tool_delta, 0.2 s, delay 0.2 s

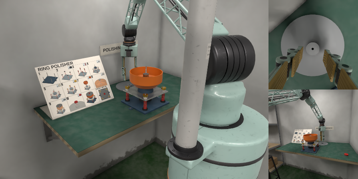R -31 549 1519, 1 100 -2, 100 -1 -8, 56. Base. Camera 625, 0 39 92, 100 -1 0

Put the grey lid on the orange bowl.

R507498518501502493500
